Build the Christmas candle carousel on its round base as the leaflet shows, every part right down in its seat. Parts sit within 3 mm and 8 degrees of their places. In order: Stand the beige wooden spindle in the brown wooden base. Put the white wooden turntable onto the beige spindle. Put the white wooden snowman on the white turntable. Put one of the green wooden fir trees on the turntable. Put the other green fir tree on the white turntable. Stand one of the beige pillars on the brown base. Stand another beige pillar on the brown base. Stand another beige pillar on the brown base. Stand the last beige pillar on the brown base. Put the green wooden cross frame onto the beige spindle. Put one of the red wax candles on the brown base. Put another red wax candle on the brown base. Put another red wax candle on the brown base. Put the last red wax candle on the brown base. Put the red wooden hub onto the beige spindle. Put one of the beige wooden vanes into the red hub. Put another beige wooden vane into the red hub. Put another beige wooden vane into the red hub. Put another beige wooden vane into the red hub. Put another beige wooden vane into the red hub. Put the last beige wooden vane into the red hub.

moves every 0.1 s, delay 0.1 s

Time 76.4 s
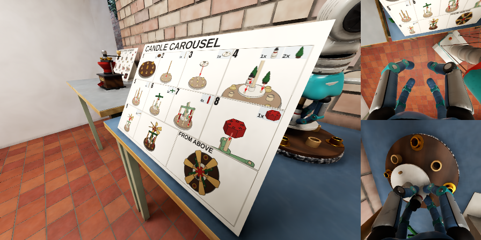C527 R578535323521594525403522496017t500486623i515500623m500516623r485500623e621460268 L447477299503598517599500486040t500527623i527500623m500473623r473500623e377444281 E508527

R500499499t500498500i503500500m500503500r497500500
Rt500497499i504500499m500504499r496500499
Rt500492499i507500499m500507499r493500499
Rt500494500i505500500m500505500r495500500
Rt500496500m500503500
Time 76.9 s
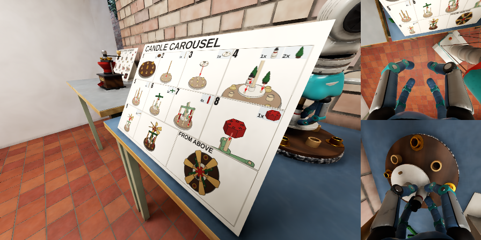C527 R578535323521594525403522496026t500481623i520500623m500520623r480500623e621460268 L447477299503598517599500486040t500527623i527500623m500473623r473500623e377444281 E508527

hold
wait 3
R500487499e500490498
R500476499
R500473496
R502475490t500497500i504500500m500503500r497500500
